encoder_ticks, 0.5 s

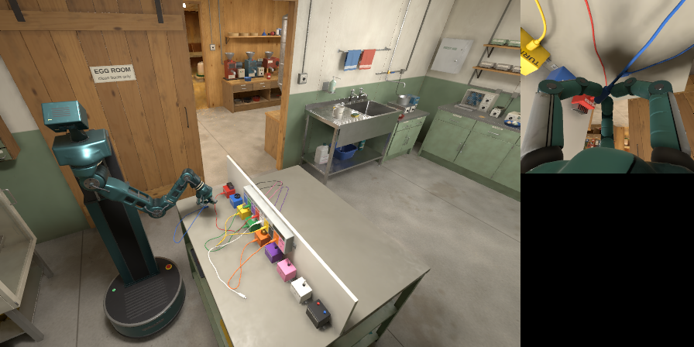R joints -79 35 106 -14 -103 -134, 160 505 982, -25 25 -94, -83 -55 7, 14, tips 0 -17 136, 12 7 135, -12 7 136. Torso joints 644. Base. Camera 1259 188 1943, -71 44 -56, 51 86 3
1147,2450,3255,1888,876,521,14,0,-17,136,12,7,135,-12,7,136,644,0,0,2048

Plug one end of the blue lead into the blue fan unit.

1069,2523,2941,1668,946,622,0,0,-13,134,9,4,133,-12,4,135,644,0,0,2048
